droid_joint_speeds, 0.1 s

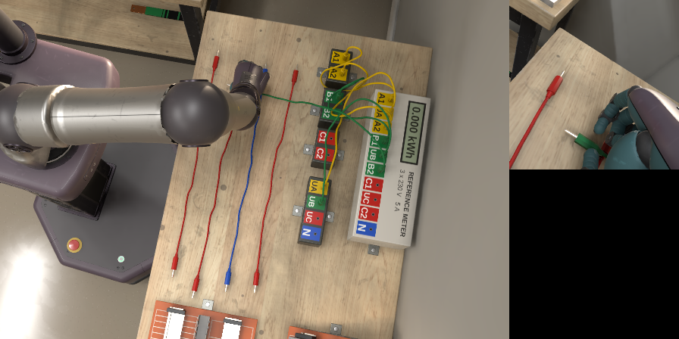R joints -9 63 19 109 -100 -20 28, 353 273 12, -10 0 -100, -3 100 0, 9, tips 18 30 106, 18 64 108, 6 44 74, -10 40 66, -21 39 59. Torso joints 795. Base. Camera 540 -175 1435, -7 19 -98, 96 28 -2

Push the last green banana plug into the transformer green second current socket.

[-0.01, 0.02, -0.03, -0.02, -0.01, -0.04, 0.03, 0.97, 0.000, 0.000, 0.000, 0.000, 0.000, 0.000, 0.000, 0.000, 0.000, 0.000, 0.000, 0.000, 0.000, 0.000, 0.000, 0.000, 0.000, 0.000, 0.00]
